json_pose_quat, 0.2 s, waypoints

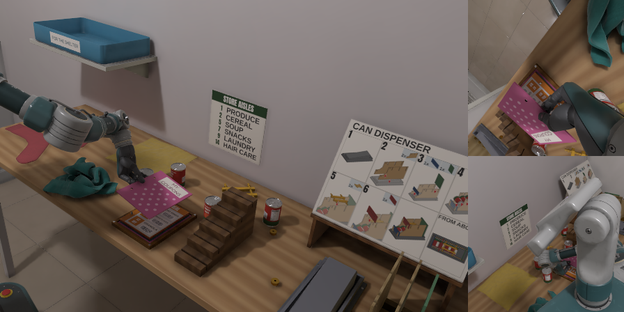R 495 -371 125, 18 -94 -28, -26 23 -94, 0, tips 17 39 124, 22 52 126, 7 50 125, -13 47 122, -27 48 109. Base. Camera -95 -1371 861, 63 62 -47, 74 -67 10
{"arm": {"position": [0.495, -0.371, 0.125], "rotation": [0.007, 0.162, -0.783, 0.601], "gripper": 0.000, "thumb": [0.017, 0.039, 0.124], "index": [0.022, 0.052, 0.126], "middle": [0.007, 0.050, 0.125], "ring": [-0.013, 0.047, 0.122], "little": [-0.027, 0.048, 0.109]}, "base": [0.000, 0.000, 0.000]}

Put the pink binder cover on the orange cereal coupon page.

{"arm": {"rotation": [0.006, 0.161, -0.782, 0.601], "thumb": [0.020, 0.076, 0.103], "index": [0.018, 0.027, 0.113], "middle": [0.005, 0.041, 0.119], "ring": [-0.012, 0.044, 0.120], "little": [-0.028, 0.048, 0.109]}}
